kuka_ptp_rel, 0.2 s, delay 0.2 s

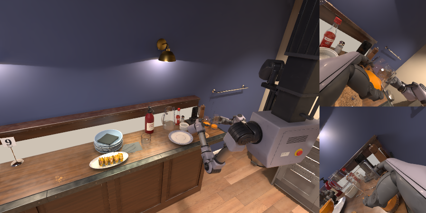R joints 35 2 68 75 -61 11, 670 -58 83, -8 98 -19, 100 8 3, 58, tips 15 9 124, 24 82 125, 5 83 126, -14 83 122, -35 78 109. L joints 13 7 112 60 -61 39, 566 108 137, 8 -97 -24, -100 -8 -2, 73, tips 15 -6 126, 25 -94 126, 5 -96 124, -15 -92 121, -37 -91 108. Torso joints 515. Base. Camera -573 837 864, 88 -22 -41, -22 -97 5

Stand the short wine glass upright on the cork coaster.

R: GRIP(82.0)
R: SET_thumb({thumb_x 0.0, thumb_y -4.8, thumb_z 0.1})
R: SET_index({index_x 0.4, index_y 6.5, index_z 0.1})
R: SET_middle({middle_x 0.0, middle_y 5.4, middle_z -0.5})
R: SET_ring({ring_x -0.4, ring_y 6.7, ring_z 0.1})
R: SET_little({little_x -1.6, little_y 5.2, little_z -1.4})
L: PTP_REL {A1 -0.08, A2 0.06, A3 -0.03, A4 0.10, A5 0.08, A6 -0.09}
L: GRIP(60.2)
L: SET_thumb({thumb_x -2.1, thumb_y 21.1, thumb_z 1.5})
L: SET_index({index_x -0.5, index_y -11.0, index_z -0.5})
L: SET_middle({middle_x 1.5, middle_y -8.0, middle_z 0.0})
